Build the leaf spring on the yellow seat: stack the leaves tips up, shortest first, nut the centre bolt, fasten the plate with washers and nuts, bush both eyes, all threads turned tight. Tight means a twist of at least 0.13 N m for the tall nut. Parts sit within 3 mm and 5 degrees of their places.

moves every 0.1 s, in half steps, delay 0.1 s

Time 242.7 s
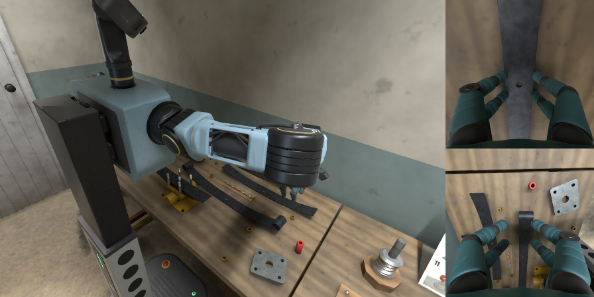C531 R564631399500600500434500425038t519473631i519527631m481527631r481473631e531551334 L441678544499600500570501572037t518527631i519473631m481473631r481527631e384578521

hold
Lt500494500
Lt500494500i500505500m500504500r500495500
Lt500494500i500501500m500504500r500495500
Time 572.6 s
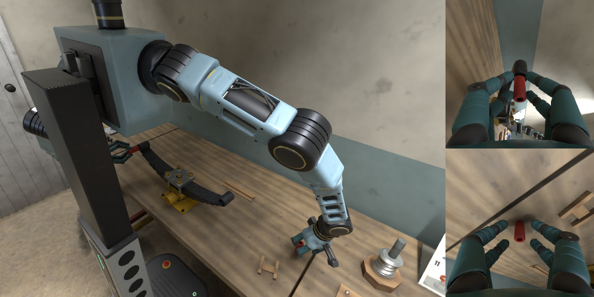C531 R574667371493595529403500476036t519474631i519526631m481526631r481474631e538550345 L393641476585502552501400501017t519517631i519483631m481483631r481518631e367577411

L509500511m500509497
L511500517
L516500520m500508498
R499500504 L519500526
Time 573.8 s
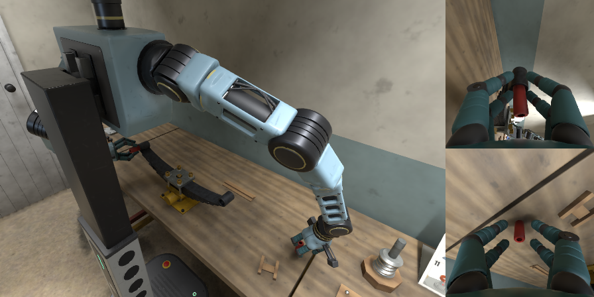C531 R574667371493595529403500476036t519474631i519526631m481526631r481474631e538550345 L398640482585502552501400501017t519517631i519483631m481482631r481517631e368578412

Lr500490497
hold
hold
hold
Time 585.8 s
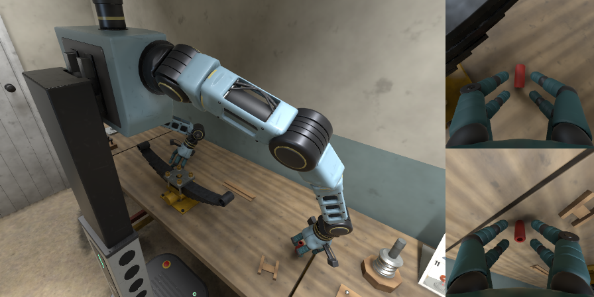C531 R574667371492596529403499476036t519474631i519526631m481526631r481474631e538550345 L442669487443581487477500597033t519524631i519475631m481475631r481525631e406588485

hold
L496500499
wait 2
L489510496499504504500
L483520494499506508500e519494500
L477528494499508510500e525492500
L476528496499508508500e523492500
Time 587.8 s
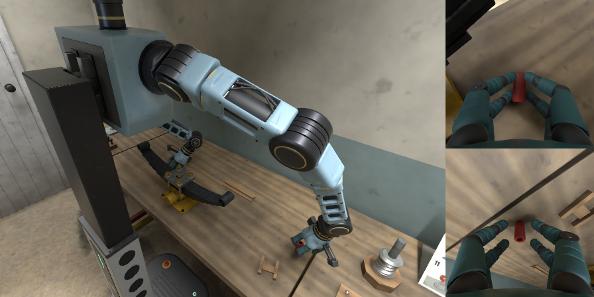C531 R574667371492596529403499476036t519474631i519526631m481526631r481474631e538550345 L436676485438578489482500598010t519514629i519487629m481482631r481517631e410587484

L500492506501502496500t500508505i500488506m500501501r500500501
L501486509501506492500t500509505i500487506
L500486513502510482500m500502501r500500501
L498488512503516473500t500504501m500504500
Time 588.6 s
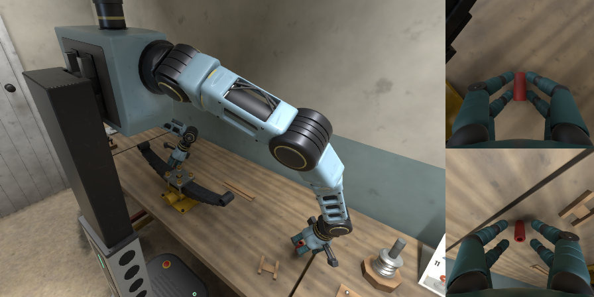C531 R574667371492595529403499476036t519474631i519526631m481526631r481474631e538550345 L437674488452588497493500600016t519516631i519484631m481482632r481518632e397586490

L496490518500524458500m500505498r500496498
L496492518497524459500r500495498
L493492519495522458500
L494494517494524458500m500505498r500494498
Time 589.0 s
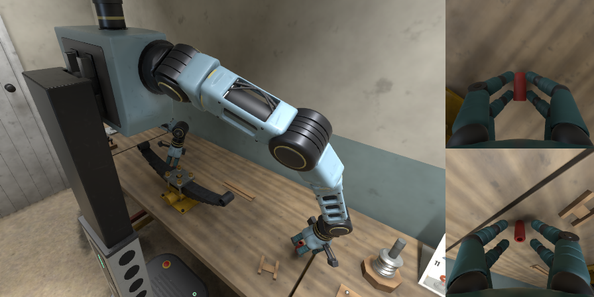C531 R574667371492595529403499476036t519474631i519526631m481526631r481474631e538550345 L438673491474596502506500600016t519516631i519484631m481483632r481518632e385583495

L493492519494524458500
L492494516494524458500r500494498
L492494518491524459500m500506498
L490496516489524458500r500493498
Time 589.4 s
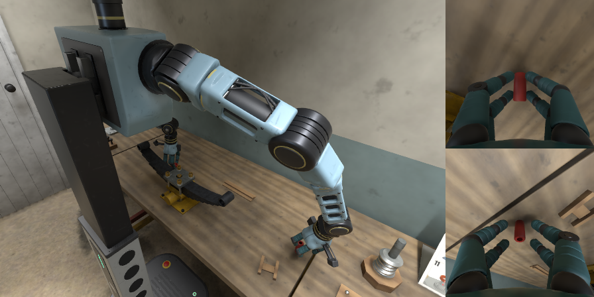C531 R574667371492595529403499476036t519474631i519526631m481526631r481474631e538550345 L438672494496600501519500598016t519516631i519484631m481483631r481518631e373578497

L490496516487524457500
L490496516487524459500m500507498
L488496515485524459500r500492498
L488498515484524461500
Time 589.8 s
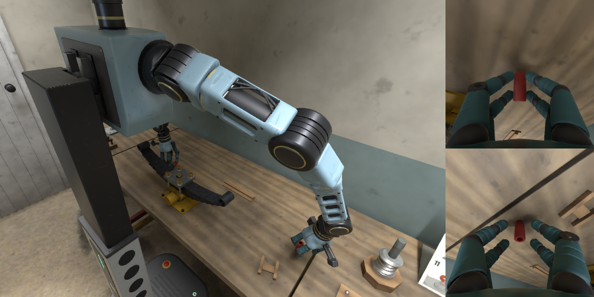C531 R574667371492595529403499476036t519474631i519526631m481526631r481474631e538550345 L437671496516599495531500595016t519516631i519484631m481483631r481518631e365572499

L487498514482522460500
L487500514481522462500m500508497
L488502517481522462500r500492497
L488504517481522462500r500491497
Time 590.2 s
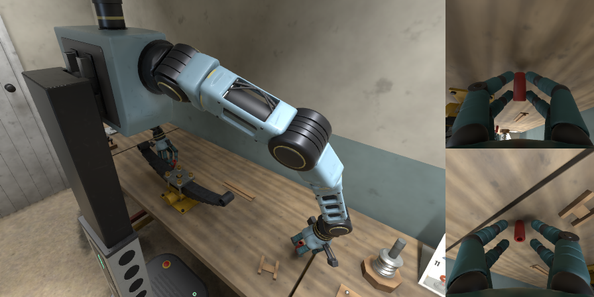C531 R574667371492596529403499476036t519474631i519526631m481526631r481474631e538550345 L436671497537591480545501589016t519516631i519484631m481483631r481517632e360568501

L488504517479522463500m500508497
L491504514479522463500
L494504513477522462500m500509497
L494504511478522465500
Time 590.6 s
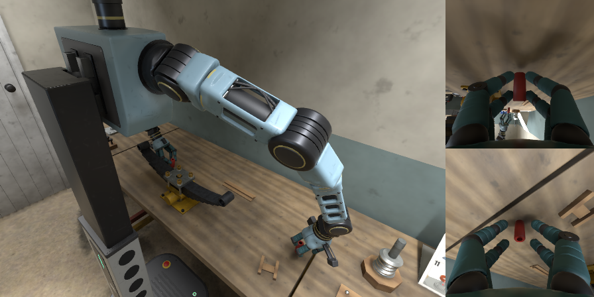C531 R574667371492596529403499476036t519474631i519526631m481526631r481474631e538550345 L434671499548581467555501584016t519516631i519484631m481483631r481517631e360570498

L495504509480518472500r500490497
L495504507484514478500
Lm500510497
Lr500490496
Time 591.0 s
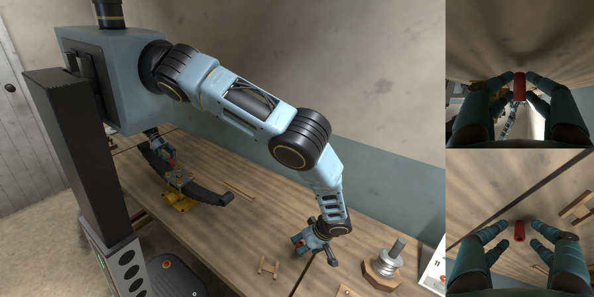C531 R574667371493596529403499476036t519474631i519526631m481526631r481474631e538550345 L434672501557567452564500577016t519516631i519484631m481483631r481517631e366577495

hold
Lr500489496
Lm500511497
hold
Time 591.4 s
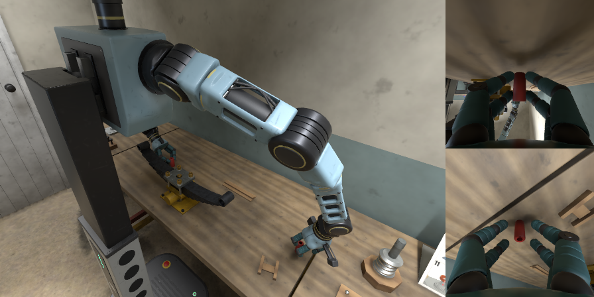C531 R574667371492596529403499476036t519474631i519526631m481526631r481474631e538550345 L434672501559563449566500575016t519516631i519484631m481483631r481517631e367578495

Lm500511496
Lm500512496
hold
Lr500489496
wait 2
L498504499502500505500m500512495r500488496
L501508498504500508500m500513495
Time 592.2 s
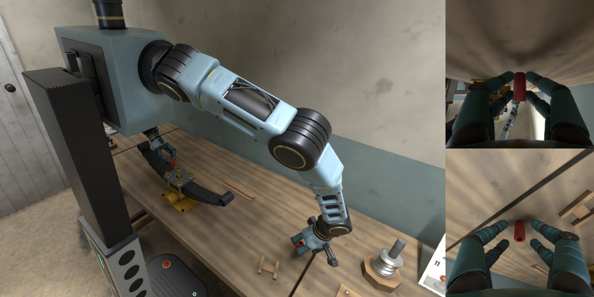C531 R574667371492596529403499476036t519474631i519526631m481526631r481474631e538550345 L434672501559563449566500575016t519516631i519484631m481483632r481517631e367578495

L503512499507500511500
L503512499507500511500
L501512498
L499512497502500505500t500506500i500494500m500507496r500493497
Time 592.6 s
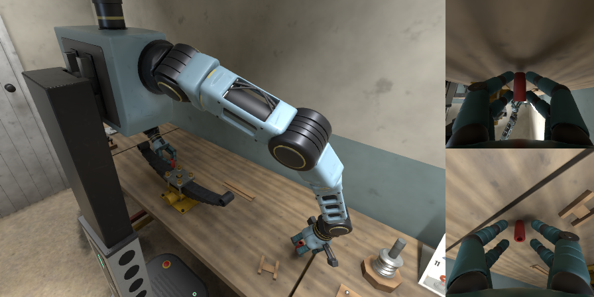C531 R574667371492596529403499476036t519474631i519526631m481526631r481474631e538550345 L434674501555567451566501575016t519516631i519484631m481483631r481517631e368578495

Lt500511500i500489500m500500497r500500497
Lm500498497r500502497
Lm500497498r500503498
Lm500496499r500504499
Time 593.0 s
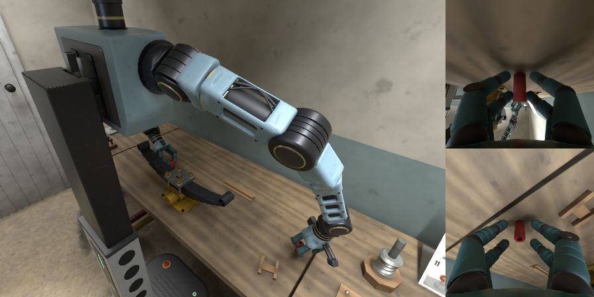C531 R574667371492596529403499476036t519474631i519526631m481526631r481474631e538550345 L434675501554569451566502575029t519523631i519478631m481482630r481518630e369578495

L498500499m500495501r500506501
Lm500494502r500506502
Lm500494502r500505502
L498498499
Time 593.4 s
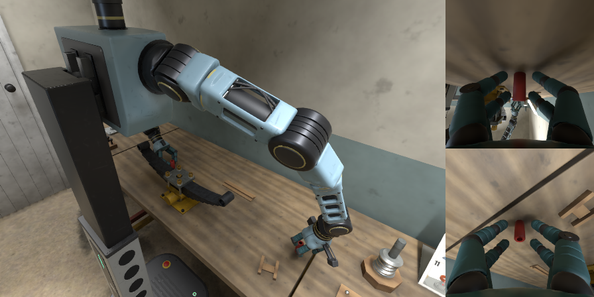C531 R574667371492596529403499476036t519474631i519526631m481526631r481474631e538550345 L434675501554569451566502575037t519527631i519473631m481478629r481523629e369578495

Lr500502501
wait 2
L498498499
L501496498505500504500
L504494495509500510500
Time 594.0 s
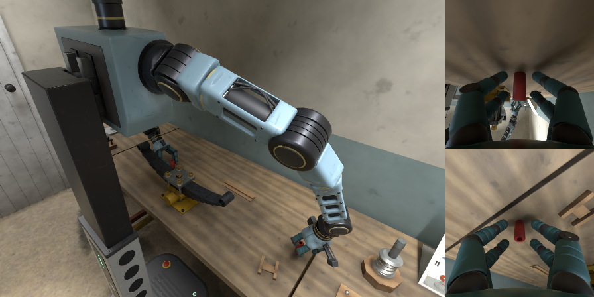C531 R574667371492596529403499476036t519474631i519526631m481526631r481474631e538550345 L434675501554569451566502575037t519527631i519473631m481473631r481527631e368578495

L507490492519502519500
L511488487524502527500
L514484484529500533500
L517484482532500535500
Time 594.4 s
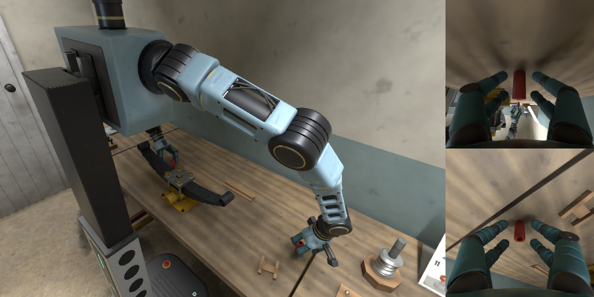C531 R574667371492596529403499476036t519474631i519526631m481526631r481474631e538550345 L435674500549575456566502575037t519527631i519473631m481473631r481527631e366574498

L519482481532500535500
L519482481534500535500
L519484483534500535500
L516484484532500535500
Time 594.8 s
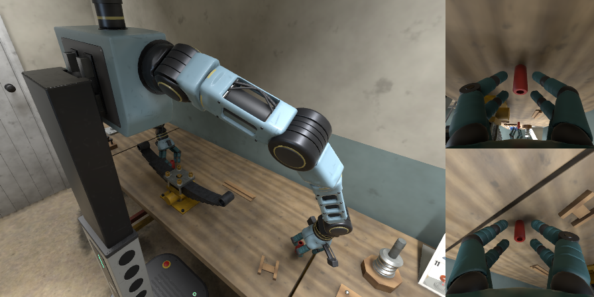C531 R574667371492596529403499476036t519474631i519526631m481526631r481474631e538550345 L437673498532590470566502575037t519527631i519473631m481473631r481527631e367569503

L514488490528500529500
L511490493522500522500
L506494496514500513500
hold
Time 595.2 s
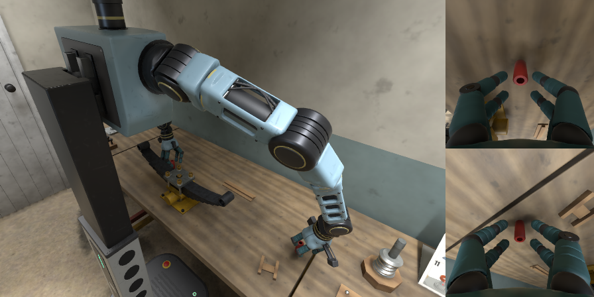C531 R574667371492596529403499476036t519474631i519526631m481526631r481474631e538550345 L440670496514598487566501575037t519527631i519473631m481473631r481527631e371570505

hold
hold
L497500501
hold
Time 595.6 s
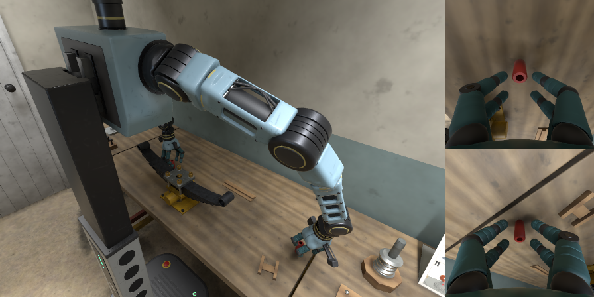C531 R574667371492596529403499476036t519474631i519526631m481526631r481474631e538550345 L440670495511599490566500575037t519527631i519473631m481473631r481527631e372570505

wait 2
L498502499500498500500t500494500i500506500m500505501r500494500
L496504499t500488500i500512500m500511501r500488500
L496506499t500488500r500488500
Lt500497499i500505499m500505499r500495499
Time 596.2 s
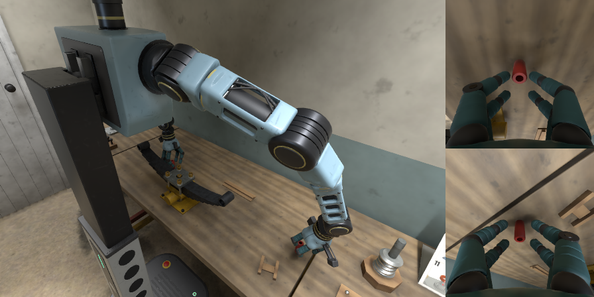C531 R574667371492596529403499476036t519474631i519526631m481526631r481474631e538550345 L440670495511599490566500576024t519520631i519480631m481479631r481521631e372571505

L497502501t500492497i500513495m500512495r500487495
Lt500486494i500522490m500520491r500480491
Lt500483493i500525488m500523489r500477489
Lm500516492r500484492
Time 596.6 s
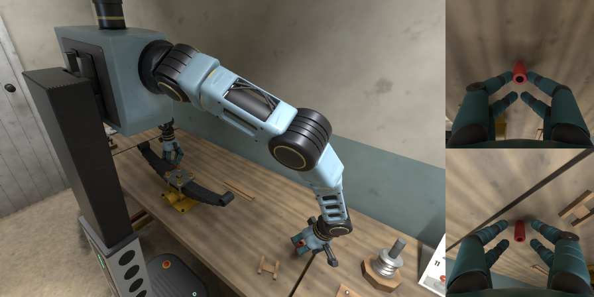C531 R574667371492596529403499476036t519474631i519526631m481526631r481474631e538550345 L440671496511599490565500576017t519516630i519483630m481493627r481506627e373571504

Lt500483493i500526488m500513493r500487493
Lm500513494
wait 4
L498498499500502500500
hold
hold
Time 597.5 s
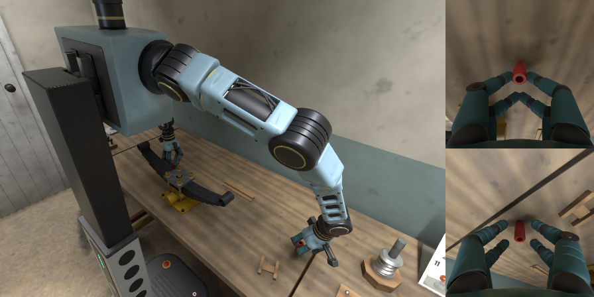C531 R574667371492596529403499476036t519474631i519526631m481526631r481474631e538550345 L440671496511599490566500575016t519516630i519483631m481494627r481505627e373571504

hold
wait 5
L498482499
L501462498501500498500
L506438496501500492500
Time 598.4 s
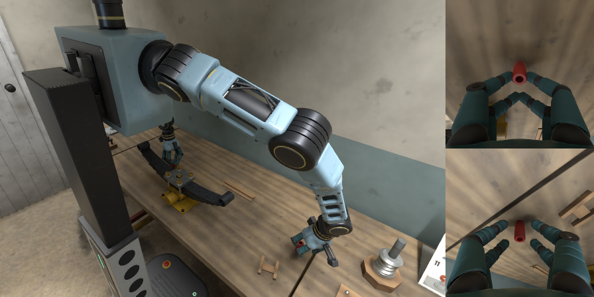C531 R574667371492596529403499476036t519474631i519526631m481526631r481474631e538550345 L440669496511599490566500575016t519516630i519483631m481494627r481505627e373571505

L511424491499500485500
L512420489499500472500
L511426487497502461500
L510430484497504454500
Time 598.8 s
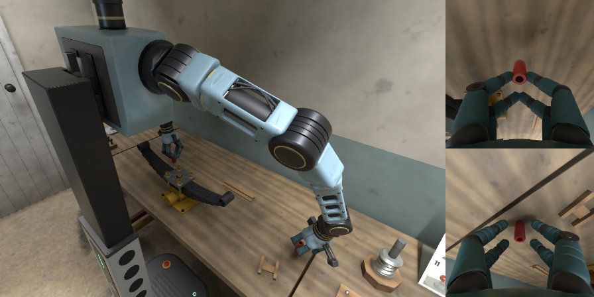C531 R574667371492595529403499476036t519474631i519526631m481526631r481474631e538550345 L443658494520597490566494575016t519516630i519483631m481494627r481505627e367566506

L508434482496506450500
L507434481498508451500
L505436479499508449500
L500436475501510449500
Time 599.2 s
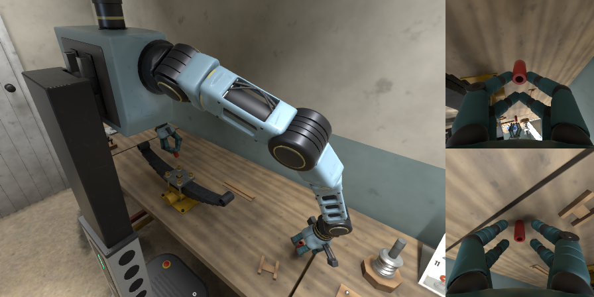C531 R574667371492595529403499476036t519474631i519526631m481526631r481474631e538550345 L445647492544589488565478573016t519516630i519483631m481494627r481505627e357558506

L495438471502512450500
L490440467507512449500
L485444463509512450500
L478454461509512456500
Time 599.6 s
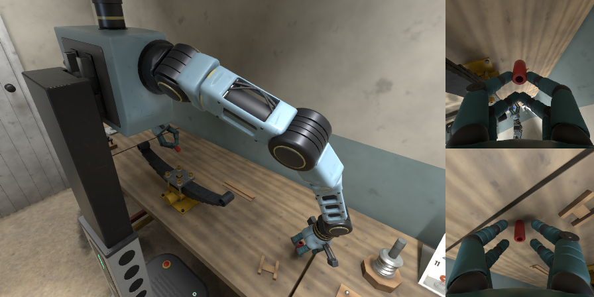C531 R574667371492595529403499476036t519474631i519526631m481526631r481474631e538550345 L445638488563577487561462569016t519516630i519483631m481494627r481505627e350551504

L474462459509514463500
L469470460511512468500
L462476462515510469500
L452482462519506470500
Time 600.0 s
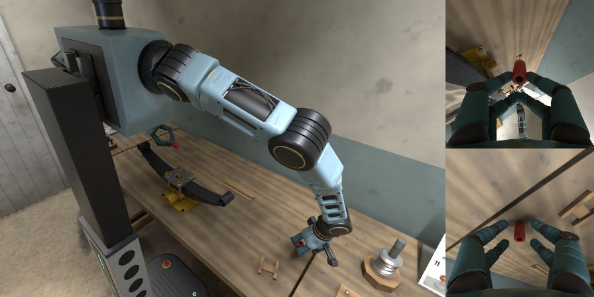C531 R574667371492595529403499476036t519474631i519526631m481526631r481474631e538550345 L442631481578561486555444562016t519516630i519483631m481494627r481505627e342548498

L441486463523504470500
L428492458529502472500e445490407
L420496451531500471500e461478440
L409506452536492474500e483474481
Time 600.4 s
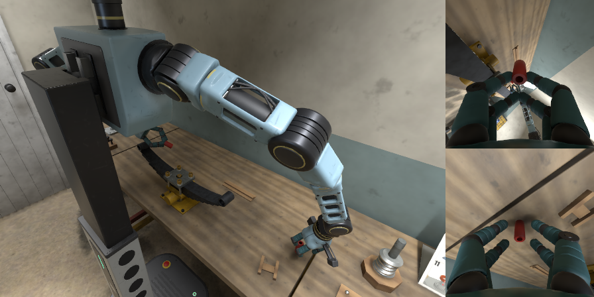C531 R574667371492595529403499476036t519474631i519526631m481526631r481474631e538550345 L434628475587549490547429553016t519516630i519483631m481494627r481505627e333547485

L401516457540486476500e492484493
L398528465543478481500e490502475
L397532467544474483500e485520450
R498498499 L404534467541472485500e486534436
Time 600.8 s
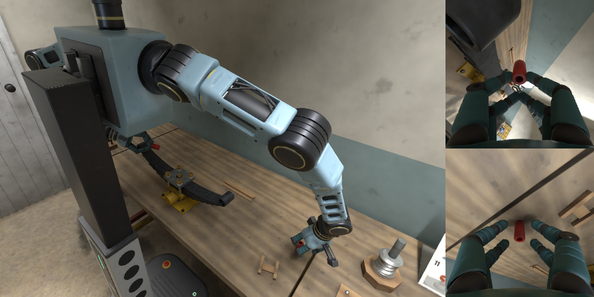C531 R574667371492596529403499476036t519474631i519526631m481526631r481474631e538550345 L421629469592539502535416541016t519516630i519483631m481494627r481505627e330544481

L409534469539470486500e492544432
L420534474537468485500e497552429
L429534480534464486500t500485494i500527487e503556425
L441532486532464486500e511562425
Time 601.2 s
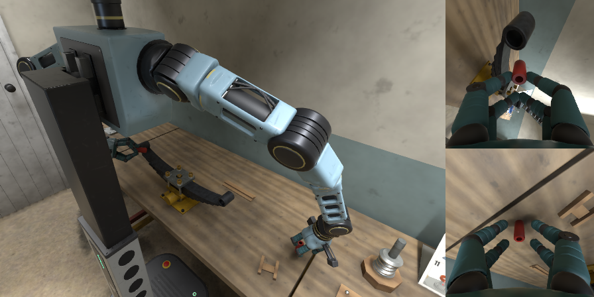C531 R573667371493595529403500476036t519474631i519526631m481526631r481474631e538550345 L405635464592527527521405524016t519516630i519483631m481494627r481505627e328550471

L450530491531462485500e519564428
L463526498529462485500e527566435
L473522503527462484500e530564436
L485518507522466486500
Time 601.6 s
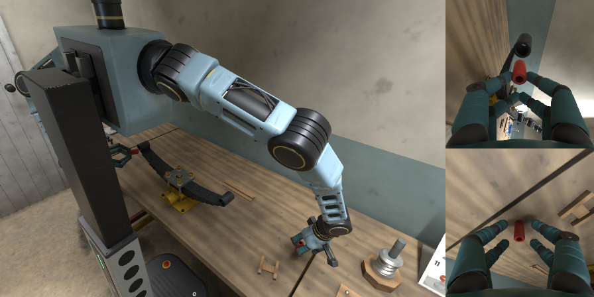C531 R573667371493596529403500476036t519474631i519526631m481526631r481474631e538550345 L398639464586513549509401510016t519516630i519483631m481494627r481505627e331560460

L494512511517470487500
L501508509511478491500
L501504509509484493500
L502502507506490496500
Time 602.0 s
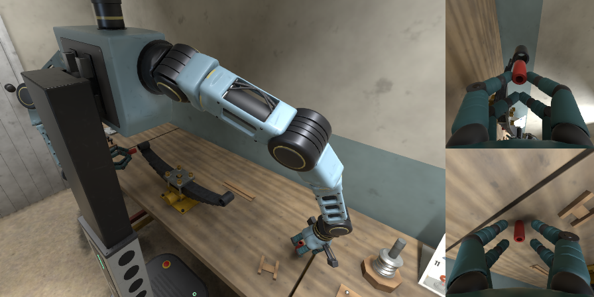C531 R574667371493596529403500476036t519474631i519526631m481526631r481474631e538550345 L396641465578502562501400502016t519516630i519483631m481494627r481505627e335568452

hold
hold
hold
hold
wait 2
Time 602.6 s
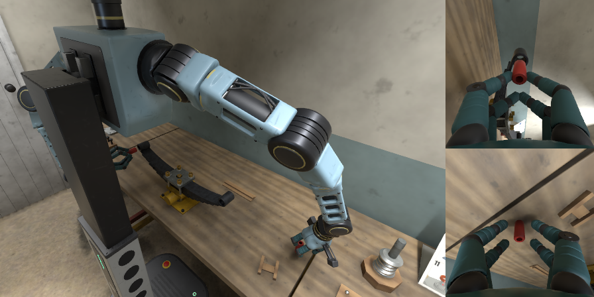C531 R574667371493596529403500476036t519474631i519526631m481526631r481474631e538550345 L397641466576499565500400499016t519516630i519483631m481494627r481505627e337570450

hold
hold
hold
hold
L499502502
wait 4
L501498504
L504496508497500501500
L507496511497500503500
